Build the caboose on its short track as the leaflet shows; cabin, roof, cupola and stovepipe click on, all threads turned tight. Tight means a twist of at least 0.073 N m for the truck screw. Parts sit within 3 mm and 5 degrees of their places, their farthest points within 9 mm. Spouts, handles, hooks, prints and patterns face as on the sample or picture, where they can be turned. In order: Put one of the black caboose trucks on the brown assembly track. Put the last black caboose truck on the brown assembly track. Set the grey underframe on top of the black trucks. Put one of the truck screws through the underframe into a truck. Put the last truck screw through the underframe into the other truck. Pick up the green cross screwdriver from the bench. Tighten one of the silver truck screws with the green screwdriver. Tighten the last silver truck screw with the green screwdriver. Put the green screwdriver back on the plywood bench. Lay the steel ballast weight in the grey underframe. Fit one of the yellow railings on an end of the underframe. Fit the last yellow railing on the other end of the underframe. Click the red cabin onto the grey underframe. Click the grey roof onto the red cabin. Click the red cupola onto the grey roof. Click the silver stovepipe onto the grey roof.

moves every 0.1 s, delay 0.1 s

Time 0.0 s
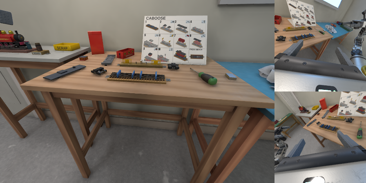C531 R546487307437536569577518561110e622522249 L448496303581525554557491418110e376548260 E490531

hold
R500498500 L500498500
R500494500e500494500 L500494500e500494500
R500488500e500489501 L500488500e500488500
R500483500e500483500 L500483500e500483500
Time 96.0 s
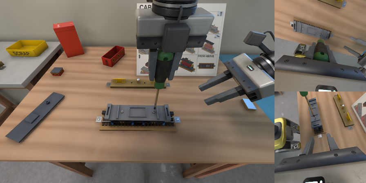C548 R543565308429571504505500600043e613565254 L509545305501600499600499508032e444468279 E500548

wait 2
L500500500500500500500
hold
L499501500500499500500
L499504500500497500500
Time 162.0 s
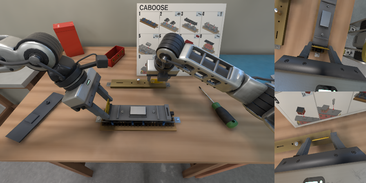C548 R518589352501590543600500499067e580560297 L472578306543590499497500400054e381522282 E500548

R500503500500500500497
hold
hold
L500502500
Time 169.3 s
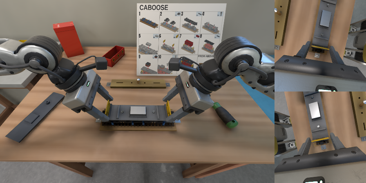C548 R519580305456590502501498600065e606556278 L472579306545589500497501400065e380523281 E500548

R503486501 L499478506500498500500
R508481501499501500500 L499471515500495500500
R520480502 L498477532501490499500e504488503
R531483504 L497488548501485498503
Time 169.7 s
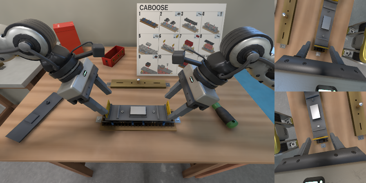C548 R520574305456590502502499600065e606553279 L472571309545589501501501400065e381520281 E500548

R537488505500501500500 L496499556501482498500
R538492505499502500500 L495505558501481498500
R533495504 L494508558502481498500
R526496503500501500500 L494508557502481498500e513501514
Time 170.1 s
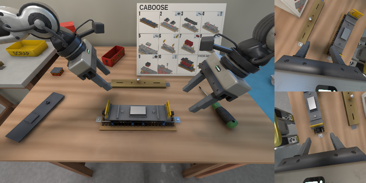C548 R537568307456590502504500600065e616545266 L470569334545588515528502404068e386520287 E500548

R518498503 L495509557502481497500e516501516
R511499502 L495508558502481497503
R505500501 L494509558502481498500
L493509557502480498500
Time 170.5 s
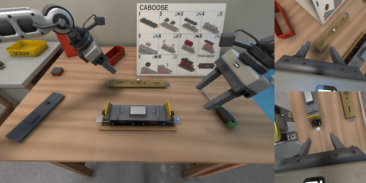C548 R543567308456590503505499600065e618543262 L468572355543586527551502414071e391520292 E500548

R500500500 L494508557502480498500
L494508557502481498500
L494508558502481498500
L493508556502481498503
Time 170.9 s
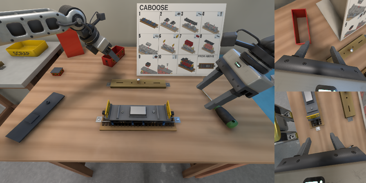C548 R544567308456590503505499600065e619543262 L466575383535584542575501434071e406524303 E500548

L494507551502483498500
L495507544502485498500
L497505531501490499500
L498503519501494500500
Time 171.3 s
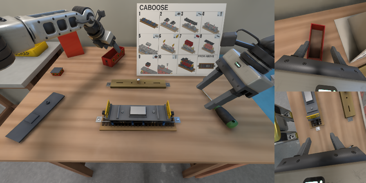C548 R544567308456590503505499600065e619543262 L464578401528582550588500452074e420528308 E500548

L499501509501497500500
hold
hold
hold
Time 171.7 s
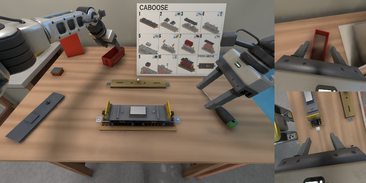C548 R544567308456590502505500600065e619543262 L463578406525582551590500457074e427529309 E500548

L500505500
L500511499500499500497
L499515499
L499516500
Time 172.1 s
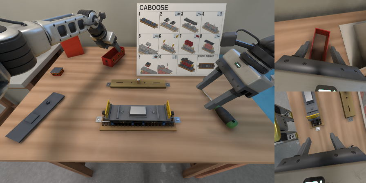C548 R544567308456590502505500600065e619543262 L463582406525582552590500457071e426531309 E500548

L500517500
L501516500
L500513500
L500511500500500500497
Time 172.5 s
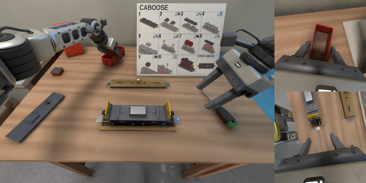C548 R544567308456590502505500600065e619543262 L463589406525582552590500457071e427534309 E500548

L500506500
hold
hold
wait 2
L500500500500500500460
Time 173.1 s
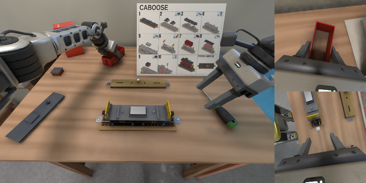C548 R544567308456590502505500600065e619543262 L463590406525582552590500457068e428535309 E500548

L500500500500500500460
L500500500500500500460
L500500500500500500490
L500497500500500500490
L500491500500500500490
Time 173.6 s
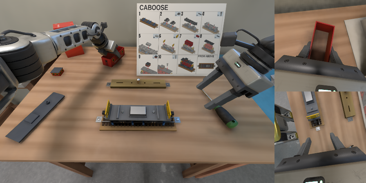C548 R544567308456590502505500600065e619543262 L463590406525582552590500457057e428535309 E500548

L500478500
L500465500
L503458491500503500500
L510460475500509500500e469472492
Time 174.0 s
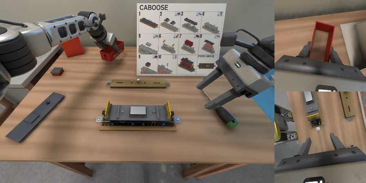C548 R544567308456590502505500600065e618543262 L463577405525582551590500456057e424528309 E500548

L515469460500514500500
L518483449499517500500
L521493443499519500500
L522497442499519500500
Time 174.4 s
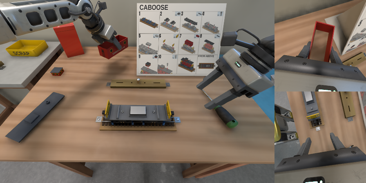C548 R544567308456590502505500600065e619543262 L469568388534582546580501439057e411521305 E500548

L522497441500520500500
L521497441500520499500
L521497442499520499500e481497487
L521497442499520500500
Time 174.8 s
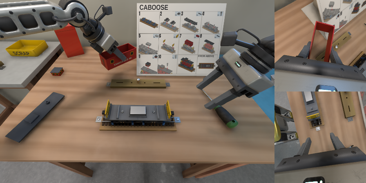C548 R544567308456590502505500600065e619543262 L478567363546582535559500420057e399520298 E500548

L522498441499520500500
L521497441499519500500
L521497441499519500500
L521497441500520500500
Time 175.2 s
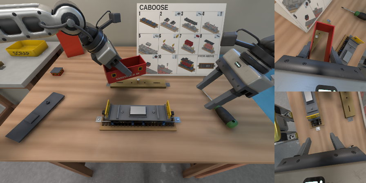C548 R544567308456590502505500600065e619543262 L488565335554582518531500405057e393519294 E500548

L520498442500520500500e499497499
L519500444499519500500e503497502
L516507452499516500500e505501504
L513518463499512499500e505508505
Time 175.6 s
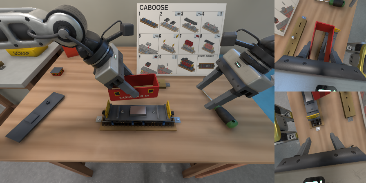C548 R544567308456590502505500600065e619543262 L495565314557582504508500400057e393518294 E500548

L508523477499508499500
L503520490
L501513498
L500506500
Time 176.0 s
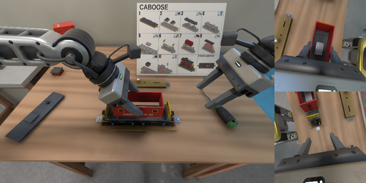C548 R544567308456590502505500600065e619543262 L498574305557582498498499400057e395522296 E500548

hold
hold
L500502500
L500505499
L500507499
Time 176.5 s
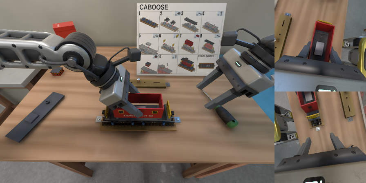C548 R544567308456590502505500600065e619543262 L498575305557582498498499400057e395522296 E500548

L500506500
L500505500
L499504500
hold
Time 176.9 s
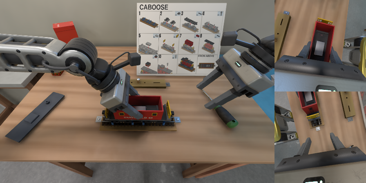C548 R544567308456590502505500600065e619543262 L498577305557582499498500400057e395523296 E500548

hold
L500505500500500500504
L500508500
L500510500
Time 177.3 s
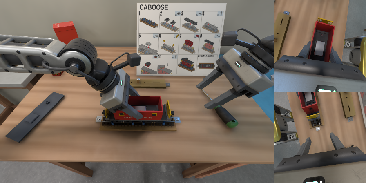C548 R544567308456590503505499600065e619543262 L498577305557582499498500400058e395524296 E500548

L500512500
L500515500
L500518500
hold
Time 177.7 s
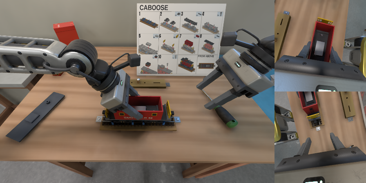C548 R544567308456590503505499600065e619543262 L498577306558581499498500400058e395524296 E500548

hold
L500514500500500501500
L500509500500500500500
L500505500
L500501500500500500511
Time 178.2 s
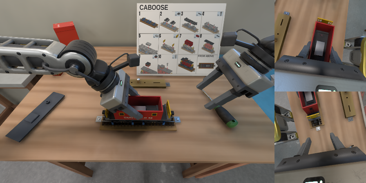C548 R544567308456590503505499600065e619543262 L498577306559581499498500400058e394524296 E500548

L500500500
hold
hold
L500499500
L500494500
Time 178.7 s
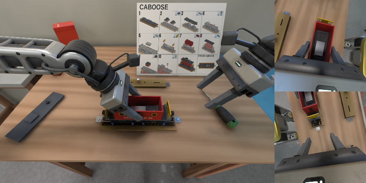C548 R544566308456590503505500600065e619543262 L498577305558581499498500400069e395524295 E500548

L499487500
L496476500500499500500e496485495
L490468501500496501500
L474473503499489502500
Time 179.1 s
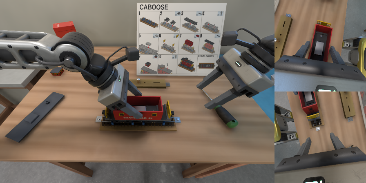C548 R544567308456590502505500600065e619543262 L497572305559581499499500400069e394521294 E500548

L456485504498483503503
L446498504497480503500
L444507505497479504500
L444512505497478504500
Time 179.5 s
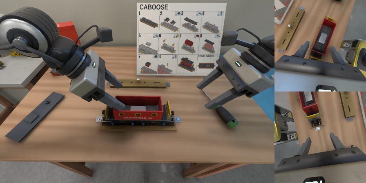C548 R544567308456590502505500600065e619543262 L481564307555583510520498402072e381518282 E500548

L444513505497478504500e473510452
L444513504497478504500e478510452
L444513504498478504500e483511452
L443513504498478504503
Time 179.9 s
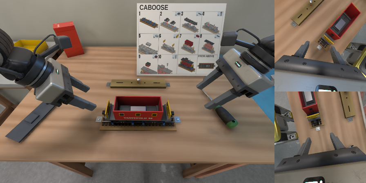C548 R544567308456590502505500600065e619543262 L457569309545586523551496414072e369523261 E500548

L443513504497479504500
L443513504497479504500
L443512504497478504500
L444512504498478504500
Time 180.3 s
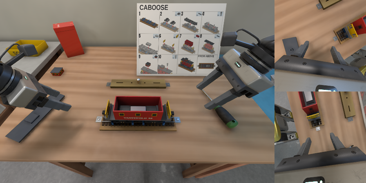C548 R544567308456590502505500600065e619543262 L429575311530590533578497438075e365529238 E500548

L446513503498479504500
L453514502498482503500
L461516502498486503500
L476516501499491502500e502504493
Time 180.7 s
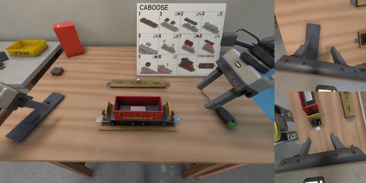C548 R544567308456590502505500600065e619543262 L410580312517592536592499460075e365531230 E500548

L490513500
L498507500
hold
hold
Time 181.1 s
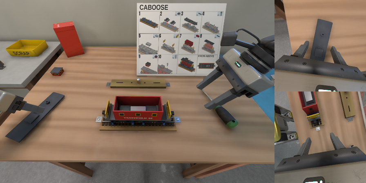C548 R544567308456590502505500600065e619543262 L403586312512592536595500468075e365532227 E500548

hold
hold
L501500501
hold
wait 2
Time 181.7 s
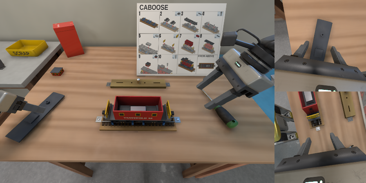C548 R544567308456590502505500600065e619543262 L404586313512592536595500467075e365532228 E500548

L500505500
L500510499500500500497
L500514499
L500516499
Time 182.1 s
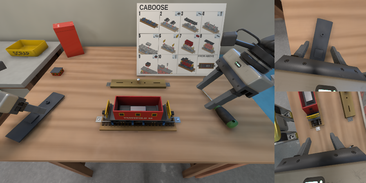C548 R544567308456590502505500600065e619543262 L404588313512592536595500467072e365531228 E500548

L500515499
L500511500
L500506500
hold
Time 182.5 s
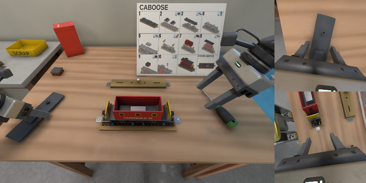C548 R544567308456590502505500600065e619543262 L404594312512592536595500467072e365531229 E500548

hold
hold
L500500500500500500497
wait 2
L500500500500500500497
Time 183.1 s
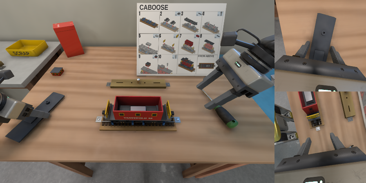C548 R544567308456590502505500600065e619543262 L404594312512592536595500468069e365531229 E500548

hold
L500500500500500500497
hold
L500500500500500500497
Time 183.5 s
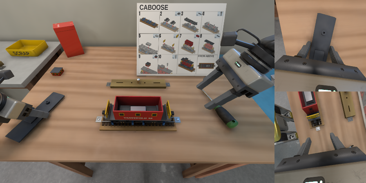C548 R544567308456590502505500600065e619543262 L404594312512592536595500468063e365531229 E500548

hold
L500500500500500500497
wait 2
L500496500
L500490500
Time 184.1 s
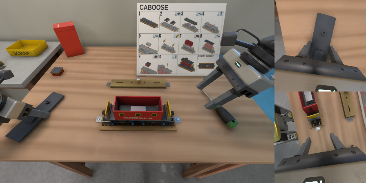C548 R544567308456590502505500600065e619543262 L404594312512592536595500468059e365531229 E500548

L500478500
L501464500
L511457500500504500500
L528458499499510500500
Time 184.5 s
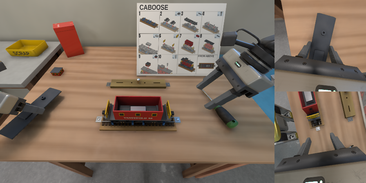C548 R544567308456590502505500600065e619543262 L404583312513592537594500467059e365531228 E500548

L544467498499517500500
L555478498500521500500
L559486497500523500500
L561489497500523500500
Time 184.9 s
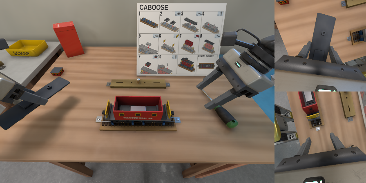C548 R544567308456590502505500600065e619543262 L420571311520592532585500448059e365529238 E500548

L562490497500524500500e510482552
L561490496500524499500e516479553
L560489496500523499500e521478553
L561489496500523499500
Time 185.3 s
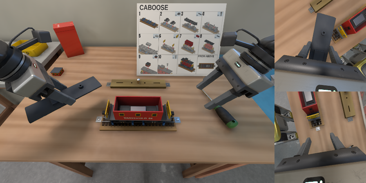C548 R544567308456590502505499600065e619543262 L447566310529593524562500422059e369522260 E500548

L561489497500524499500
L561490496500524499500
L559491496500523500500e542484546
L558492495500523500500
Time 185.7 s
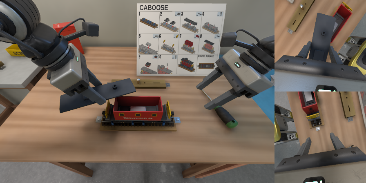C548 R544567308456590502505500600065e619543262 L472562308536593512531500405059e383514283 E500548

L552499496500520499500
L541512497500516499500
L526519498501511499500
L511519499
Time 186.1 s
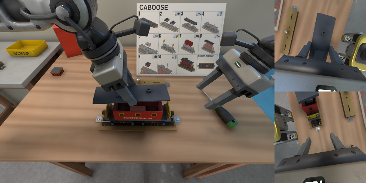C548 R544567308456590502505500600065e618543262 L494562306538593500502499400059e402512298 E500548

L502514500
hold
hold
hold
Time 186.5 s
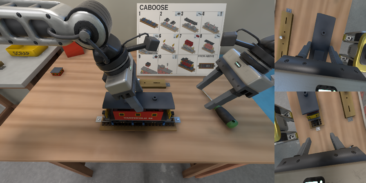C548 R544567308456590502505500600065e619543262 L497568306538592500498500400059e404515300 E500548

hold
hold
L499500500
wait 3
L500503499
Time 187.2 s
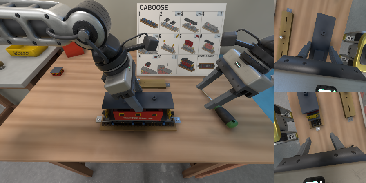C548 R544567308456590502505500600065e619543262 L497568306538592500498500400059e404515300 E500548

L500506499
L500506499
L500505499
L500505500
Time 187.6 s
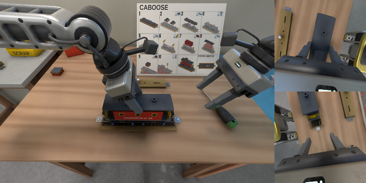C548 R544567308456590502505500600065e619543262 L497570305538592500498500400059e404516300 E500548

L500505500
hold
L500503500500500501500
hold
hold
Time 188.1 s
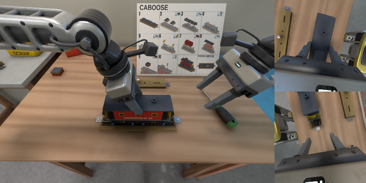C548 R544567308456590503505499600065e619543262 L497571306538592499498500400059e404516301 E500548

L500503500500500500493
L500504500
L500506500
L500508500
